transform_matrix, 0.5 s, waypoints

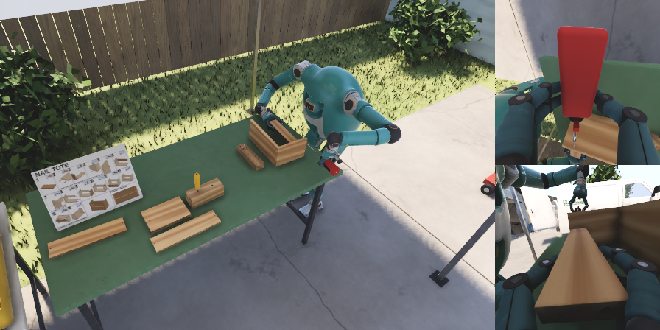R 333 -83 68, 4 100 0, 100 -4 -6, 43, tips 0 -32 145, 12 38 146, -12 19 146. L 360 388 148, -26 -20 -94, 97 -4 -25, 35, tips 0 27 145, 12 -25 146, -12 -25 146. Base. Camera 1496 1254 1359, -42 -60 -68, -84 53 5
right matrix: 0.055 0.998 0.037 0.333 0.001 -0.037 0.999 -0.083 0.998 -0.055 -0.003 0.068; gripper: 0.043; thumb: 0.000 -0.032 0.145; index: 0.012 0.038 0.146; middle: -0.012 0.019 0.146
left matrix: -0.014 0.967 -0.255 0.360 0.978 -0.040 -0.205 0.388 -0.208 -0.252 -0.945 0.148; gripper: 0.035; thumb: 0.000 0.027 0.145; index: 0.012 -0.025 0.146; middle: -0.012 -0.025 0.146
base: 0.000 0.000 0.000

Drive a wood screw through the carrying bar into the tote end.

right matrix: 0.053 0.998 0.041 0.333 0.003 -0.042 0.999 -0.083 0.999 -0.053 -0.005 0.068; gripper: 0.028; thumb: 0.000 -0.006 0.137; index: 0.012 0.006 0.138; middle: -0.012 0.020 0.146
left matrix: -0.020 0.969 -0.246 0.346 0.981 -0.028 -0.192 0.370 -0.193 -0.245 -0.950 0.101; gripper: 0.020; thumb: 0.000 -0.012 0.127; index: 0.012 0.007 0.131; middle: -0.012 0.007 0.131
